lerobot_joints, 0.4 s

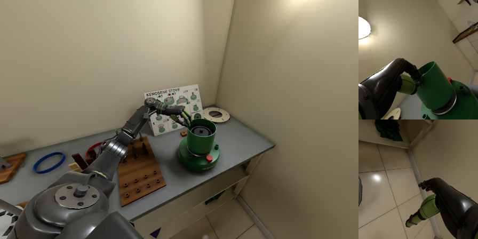R joints -24 13 -1 74 1 -19 0, 224 -325 511, -10 -20 -97, 99 7 -12, 96, tips 15 -12 123, 21 106 124, 4 106 125, -13 107 122, -28 104 102. L joints 42 46 -12 68 124 -87 -71, 521 287 1064, 17 -68 -72, -17 70 -70, 1, tips 14 -40 123, 22 -56 125, 5 -55 125, -10 -43 56, -22 -42 51. Torso joints 450. Base. Head 34 35. Camera 95 51 1437, 68 46 -57, 56 -83 0
{"right_j1.pos": -24.5, "right_j2.pos": 12.9, "right_j3.pos": -0.6, "right_j4.pos": 74.3, "right_j5.pos": 0.5, "right_j6.pos": -19.1, "right_j7.pos": 0.1, "right_grip.pos": 100, "right_thumb_x.pos": 15.0, "right_thumb_y.pos": -12.1, "right_thumb_z.pos": 123.1, "right_index_x.pos": 21.1, "right_index_y.pos": 105.7, "right_index_z.pos": 124.2, "right_middle_x.pos": 4.0, "right_middle_y.pos": 106.4, "right_middle_z.pos": 125.3, "right_ring_x.pos": -12.5, "right_ring_y.pos": 106.7, "right_ring_z.pos": 121.6, "right_little_x.pos": -28.2, "right_little_y.pos": 104.4, "right_little_z.pos": 102.2, "left_j1.pos": 42.1, "left_j2.pos": 45.6, "left_j3.pos": -12.3, "left_j4.pos": 68.3, "left_j5.pos": 123.7, "left_j6.pos": -86.9, "left_j7.pos": -71.0, "left_grip.pos": 1, "left_thumb_x.pos": 13.7, "left_thumb_y.pos": -39.6, "left_thumb_z.pos": 123.3, "left_index_x.pos": 22.4, "left_index_y.pos": -55.9, "left_index_z.pos": 125.0, "left_middle_x.pos": 4.9, "left_middle_y.pos": -55.3, "left_middle_z.pos": 125.0, "left_ring_x.pos": -9.8, "left_ring_y.pos": -42.7, "left_ring_z.pos": 55.6, "left_little_x.pos": -22.0, "left_little_y.pos": -42.0, "left_little_z.pos": 50.9, "t1.pos": 450.4, "forward.pos": 0.0, "left.pos": 0.0, "turn_left.pos": 0.0, "pan.pos": 33.9, "tilt.pos": 34.9}

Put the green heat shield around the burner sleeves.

{"right_j1.pos": -24.5, "right_j2.pos": 12.9, "right_j3.pos": -0.6, "right_j4.pos": 74.3, "right_j5.pos": 0.5, "right_j6.pos": -19.1, "right_j7.pos": 0.1, "right_grip.pos": 100, "right_thumb_x.pos": 14.9, "right_thumb_y.pos": -12.0, "right_thumb_z.pos": 123.1, "right_index_x.pos": 21.1, "right_index_y.pos": 105.6, "right_index_z.pos": 124.3, "right_middle_x.pos": 3.9, "right_middle_y.pos": 106.3, "right_middle_z.pos": 125.3, "right_ring_x.pos": -12.6, "right_ring_y.pos": 106.7, "right_ring_z.pos": 121.6, "right_little_x.pos": -28.2, "right_little_y.pos": 104.3, "right_little_z.pos": 102.2, "left_j1.pos": 41.3, "left_j2.pos": 45.3, "left_j3.pos": -12.0, "left_j4.pos": 67.9, "left_j5.pos": 123.7, "left_j6.pos": -87.0, "left_j7.pos": -72.0, "left_grip.pos": 0, "left_thumb_x.pos": 16.0, "left_thumb_y.pos": -57.7, "left_thumb_z.pos": 116.2, "left_index_x.pos": 21.1, "left_index_y.pos": -44.8, "left_index_z.pos": 120.5, "left_middle_x.pos": 5.0, "left_middle_y.pos": -44.2, "left_middle_z.pos": 118.8, "left_ring_x.pos": -10.0, "left_ring_y.pos": -42.5, "left_ring_z.pos": 55.7, "left_little_x.pos": -21.5, "left_little_y.pos": -41.5, "left_little_z.pos": 51.0, "t1.pos": 450.5, "forward.pos": 0.0, "left.pos": 0.0, "turn_left.pos": 0.0, "pan.pos": 34.0, "tilt.pos": 34.9}
